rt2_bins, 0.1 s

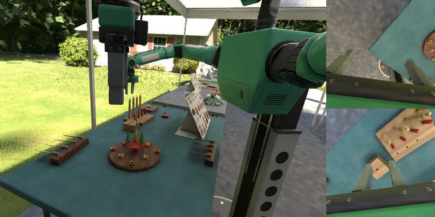R 592 -537 239, 1 -2 -100, -86 -51 0, 35. L 588 368 450, 0 0 -100, 0 -100 0, 110. Base. Camera 564 685 515, -17 -94 -30, -98 15 8

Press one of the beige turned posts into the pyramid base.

0 127 118 126 129 128 111 175 128 128 128 128 128 128 0 128 128 128
